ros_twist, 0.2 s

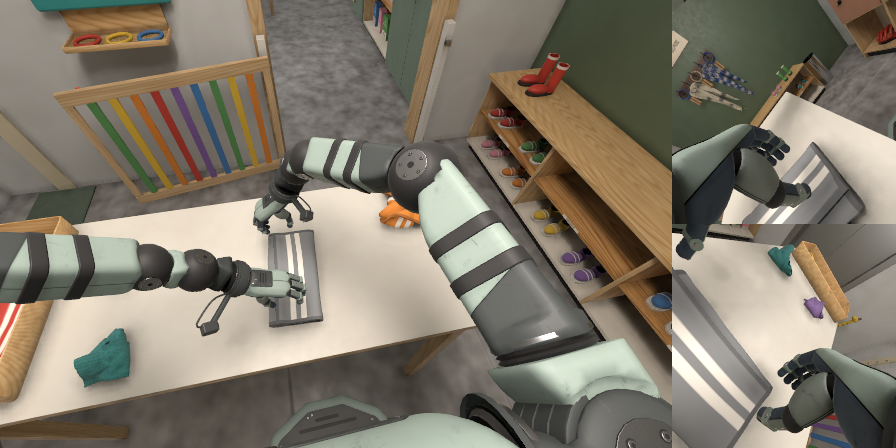R 576 35 84, 6 -17 -98, 6 98 -17, 44, tips 13 11 104, 18 68 106, 3 68 105, -11 68 102. L 382 38 85, 0 -17 -98, 6 98 -17, 44, tips 13 -11 105, 17 -68 105, 3 -68 105, -11 -68 102. Base. Head -12 54. Camera 127 -14 691, 57 -12 -81, -21 -98 0

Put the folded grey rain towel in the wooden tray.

right_twist: {linear: {x: -0.003, y: -0.008, z: 0.000}, angular: {x: 0.00, y: 0.00, z: 0.00}}
right_gripper: {position: 0.044}
right_thumb: {thumb_x: 0.000, thumb_y: 0.000, thumb_z: 0.000}
right_index: {index_x: 0.000, index_y: 0.000, index_z: 0.000}
right_middle: {middle_x: 0.000, middle_y: 0.000, middle_z: 0.000}
right_ring: {ring_x: 0.000, ring_y: 0.000, ring_z: 0.000}
left_twist: {linear: {x: 0.000, y: -0.002, z: 0.000}, angular: {x: 0.00, y: 0.00, z: 0.00}}
left_gripper: {position: 0.044}
left_thumb: {thumb_x: 0.000, thumb_y: 0.000, thumb_z: 0.000}
left_index: {index_x: 0.000, index_y: 0.000, index_z: 0.000}
left_middle: {middle_x: 0.000, middle_y: 0.000, middle_z: 0.000}
left_ring: {ring_x: 0.000, ring_y: 0.000, ring_z: 0.000}
cmd_vel: {linear: {x: 0.000, y: 0.000}, angular: {z: 0.00}}
head: {pan: 0.00, tilt: 0.00}
